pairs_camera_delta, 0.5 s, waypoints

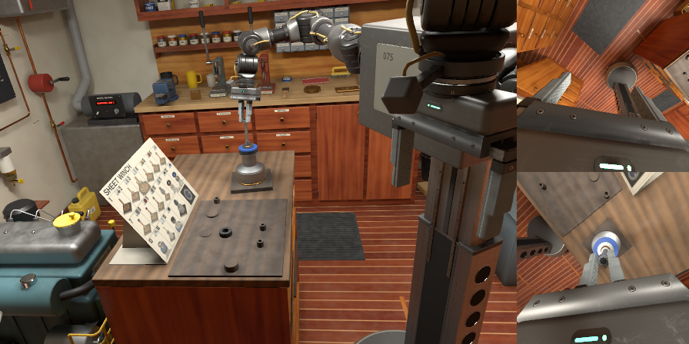R -53 -206 1517, -5 97 22, -88 -15 45, 19. L 196 28 420, 9 89 44, -39 -38 84, 110. Base. Camera 771, -9 -89 -44

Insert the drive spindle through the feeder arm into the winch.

R: position x=+2 y=+8 z=+4 rotation rx=+0.1 ry=+0.5 rz=+0.1 grip=-8 | L: position x=+0 y=+0 z=+0 | base forward=+0 left=+0 turn_left=+0.0
